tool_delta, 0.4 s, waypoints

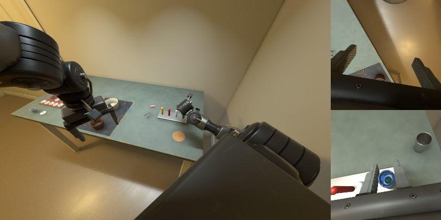R 149 581 606, 17 71 68, 97 0 -24, 28. L -244 340 244, 0 100 0, -79 0 -61, 110. Camera 684, 0 70 71, 100 0 0

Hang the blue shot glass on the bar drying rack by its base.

R546468453500500500492 L500500500500500500500
